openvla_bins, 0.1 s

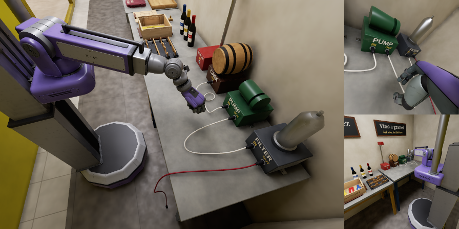R 110 -29 745, 0 58 82, 86 42 -29, 28, tips 15 26 122, 24 69 123, 7 70 123, -9 31 78, -18 32 70. Base. Camera 1522, 1 -59 -80

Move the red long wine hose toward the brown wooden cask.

122 142 115 125 121 120 77 128 128 128 128 128 128 128 128 128 128 128 128 128 128 128 128 128 128
